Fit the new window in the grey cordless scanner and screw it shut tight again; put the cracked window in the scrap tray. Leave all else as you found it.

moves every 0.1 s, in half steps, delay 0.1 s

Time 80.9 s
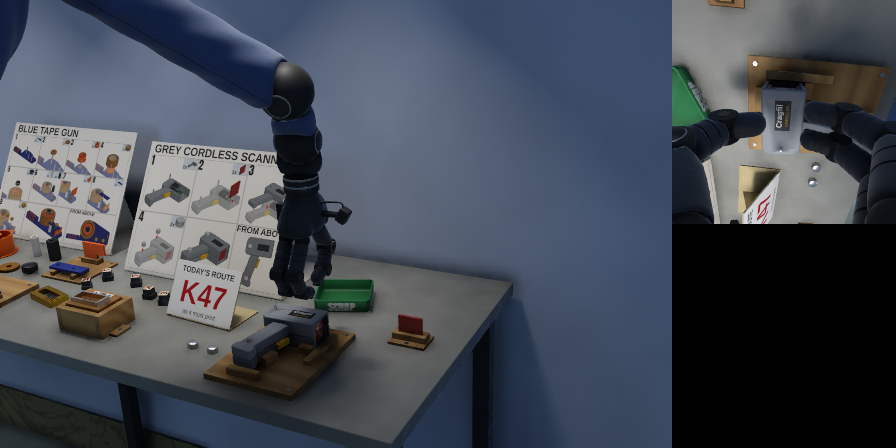C520 R478641571501600500455500411038t500469662i515530664m485530664e386493551

Rt500451506i500544506m500544506
hold
Rt500487496i500516497m500515497
Rt500495498m500508498
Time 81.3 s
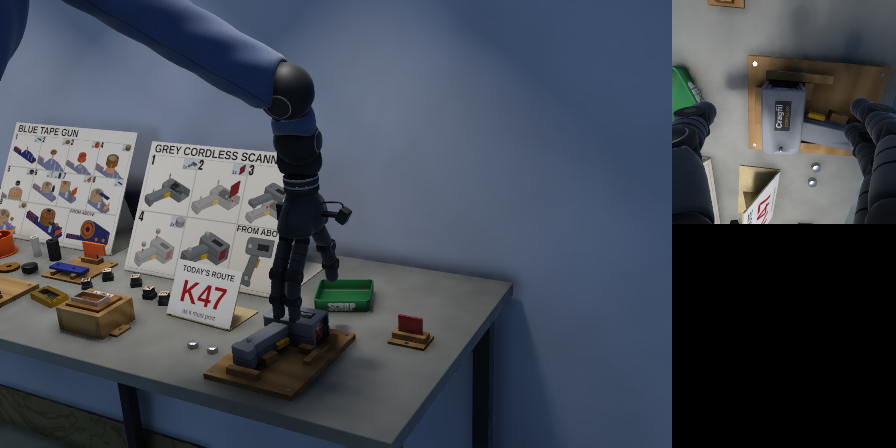C520 R478641571501600500455500411147t500413678i515582680m485582680e386493551

Ri500505499
R500502498t500508500i500490500m500491500
R498510498t500513500i500488500m500488500
R498518498500500502500t500513500i500489500m500489500
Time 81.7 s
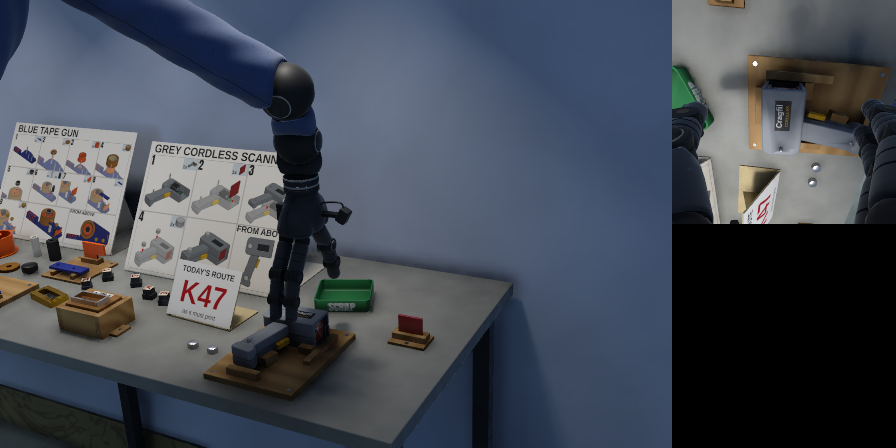C520 R478641571501600500455500411152t500410677i515588678m485588678e386494551

R498520498t500509499i500490499m500490499
R500518498t500507500i500489500m500489500
R498516498t500505500i500489500m500489500
R498516498500498500500t500506500i500488500m500488500
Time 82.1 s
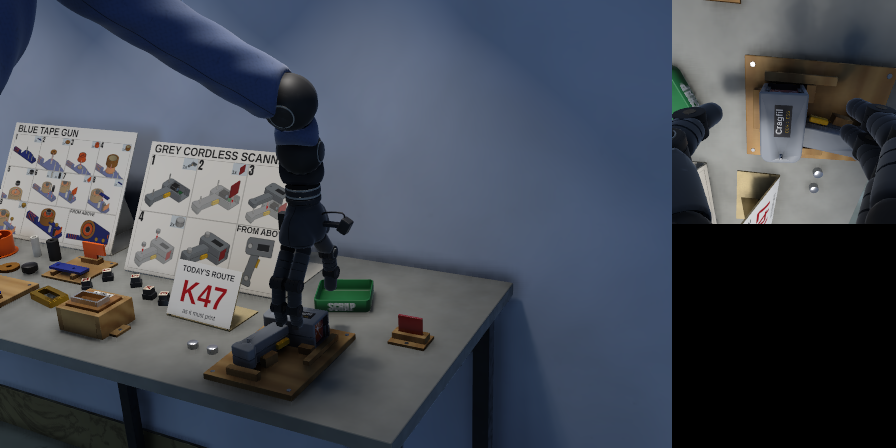C520 R478646572500600500455500411125t500425677i515572678m485572678e387496553

R498514498t500507500i500488500m500489500
R498512498t500508500i500488500m500489500
R498512498t500508500i500488500m500488500
R498512496t500508500i500488500m500488500
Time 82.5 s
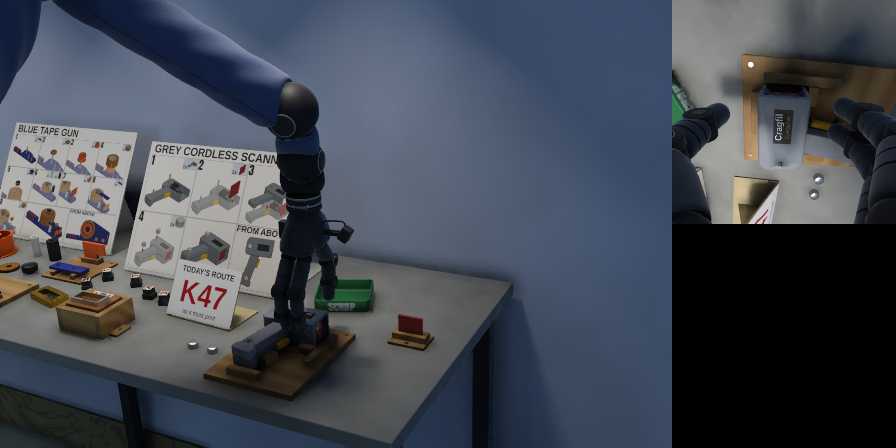C520 R478650572500600500456499410103t500433677i515558678m485559678e388499554

R500512496t500509500i500495500m500490500
R500512496t500509500i500495500m500495500
R498512498t500509500i500497500m500497500
R498508498t500509500
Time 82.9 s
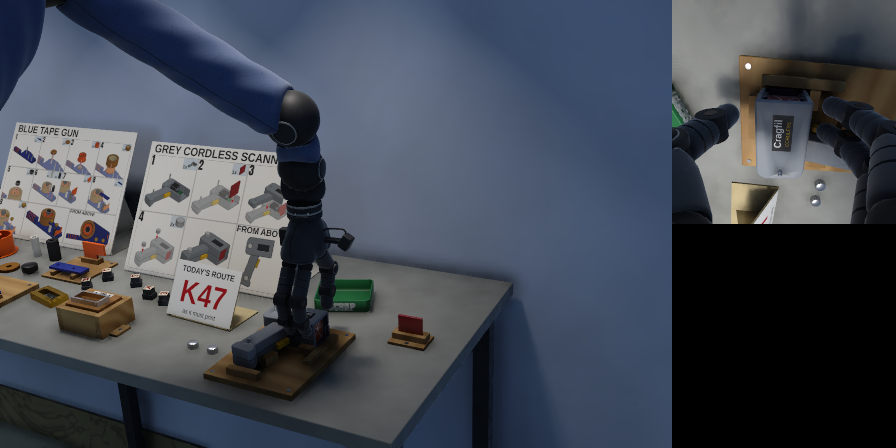C520 R478653571500600500456499410082t500443677i515549678m485547678e389502555

R498502498t500501500i500497500m500497500
Rt500506499i500492499m500492499
Rt500501500i500499500m500499500
Rt500509499i500495499m500496499
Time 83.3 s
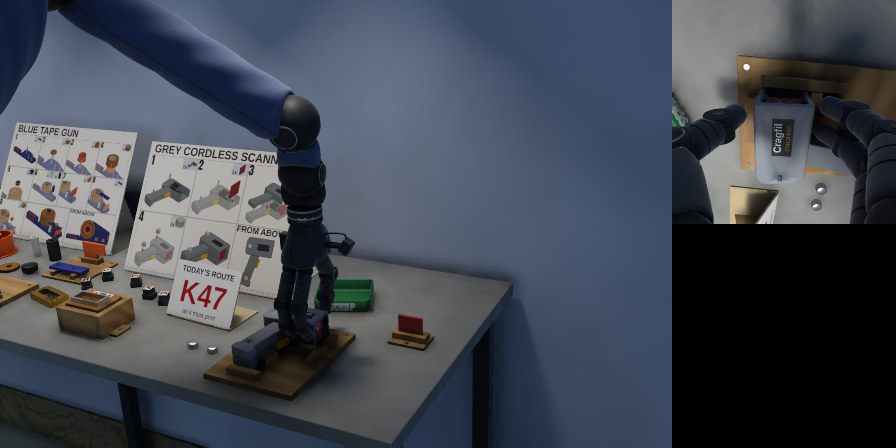C520 R478655572500600500456499410072t500449677i515544678m485544678e389503556

Rt500501500i500504500m500504500
Rt500503500i500496500m500496500
R498496498502500500500t500505501i500496501m500496501
Rt500505500m500495500
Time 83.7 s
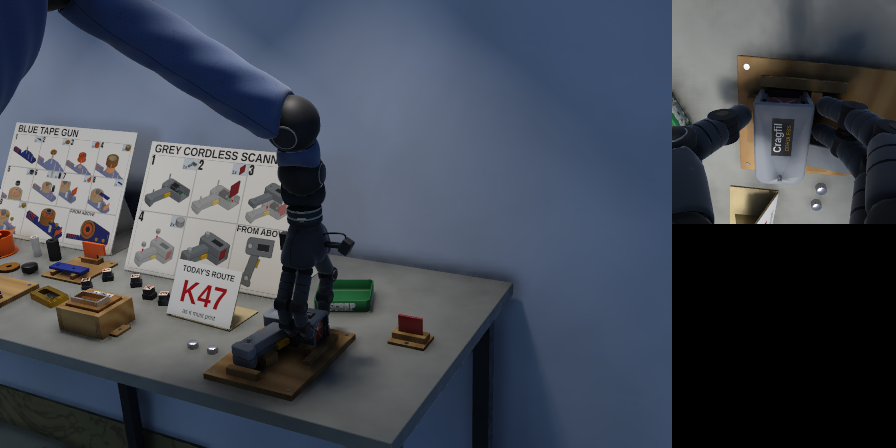C520 R478655572500600500456500410066t500454676i515543678m485543678e389503556

R498496498t500505500i500495500m500495500
Rt500501500i500495500m500499500
Rt500503499i500497499m500498499
Rt500511498i500493499m500492499
Rt500519496i500487497m500487497
Rt500521495i500485497m500485497
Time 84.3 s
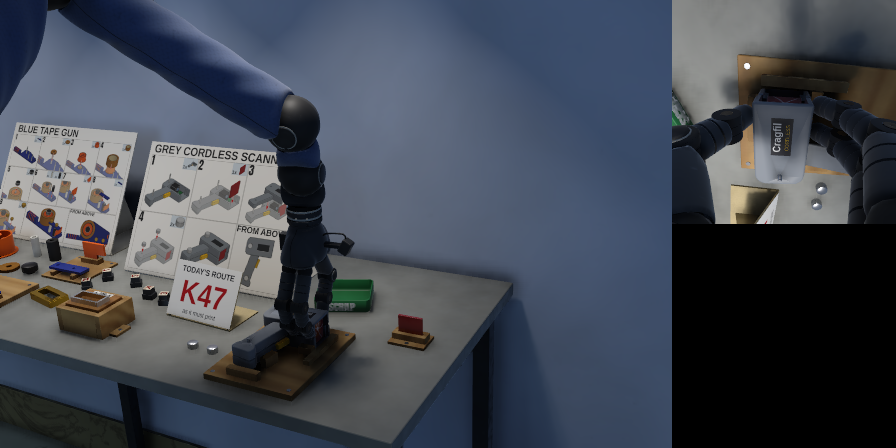C520 R478655572500600500456500410056t500459676i515537678m485538678e389502556

Rt500521495i500484497m500484497
hold
R498490498i500483496
R498482498
R498476498
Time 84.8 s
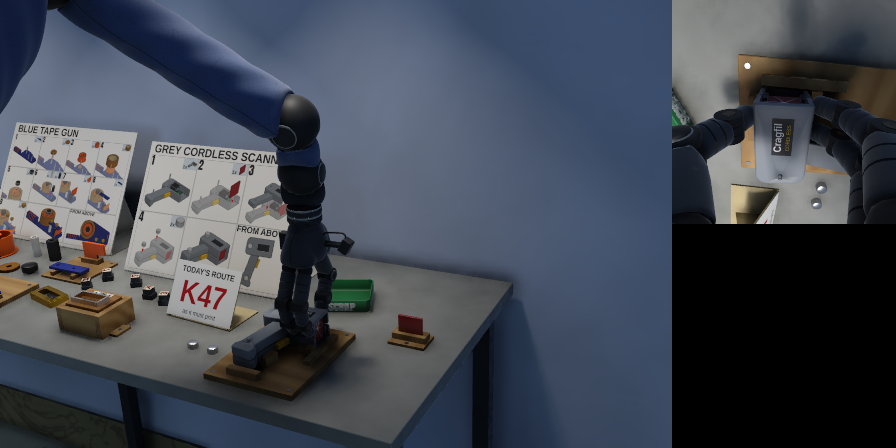C520 R478654572500600500456500410054t500460676i515537678m485537678e389502556

R500474498e508488494
R500468498
R500464496
R498462498
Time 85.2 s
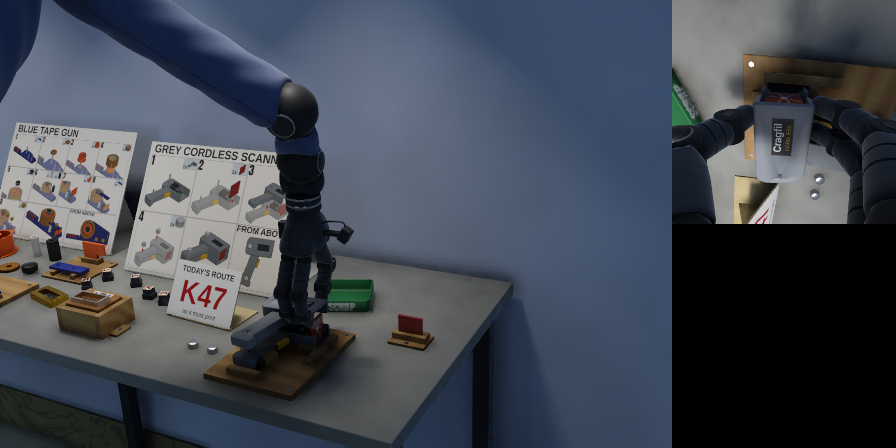C520 R478648572500600501456500410054t500460676i515537678m485537678e388498554

R498466498
R498478498
hold
hold
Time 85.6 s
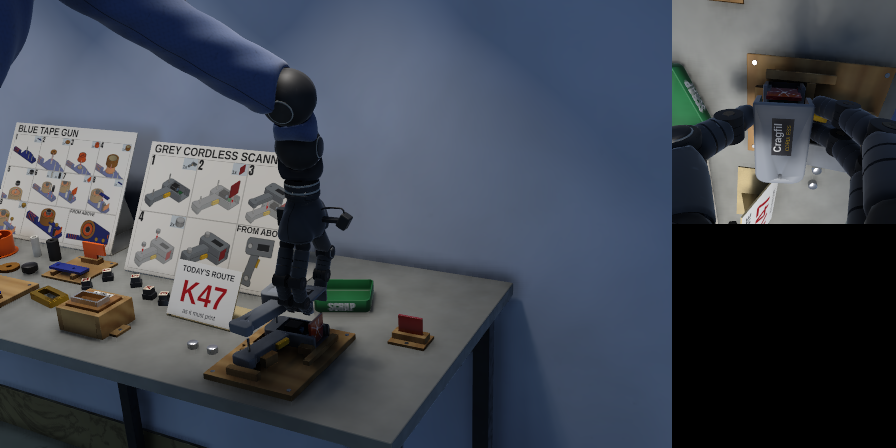C520 R478643572500600501456500410054t500460676i515537678m485537678e387495552

hold
R517496485
R538496472500502500500
R563496456500502502500
